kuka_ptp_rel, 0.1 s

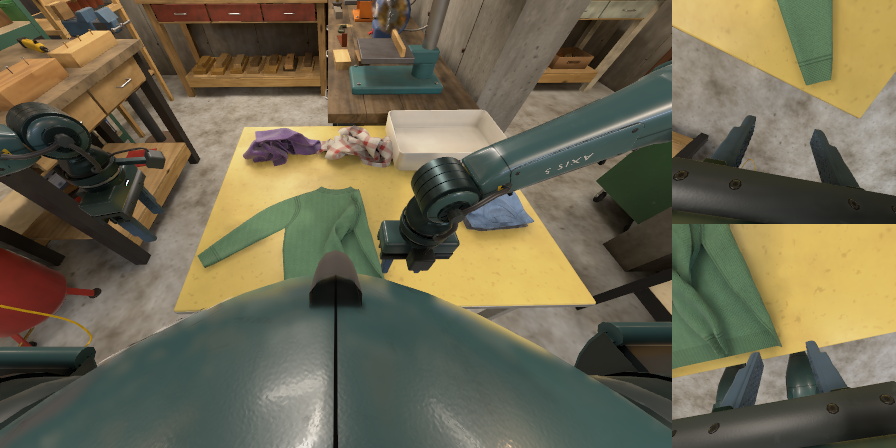R joints 112 35 -125 135 -93 61 95, 293 -126 918, 0 1 -100, 1 -100 -1, 51. L joints 93 80 -100 113 -92 83 -43, 385 386 938, 0 0 -100, -97 -24 0, 65. Torso joints 407. Base. Head 0 54. Camera 102 0 1325, 58 0 -81, 0 -100 0

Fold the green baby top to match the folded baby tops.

; hold
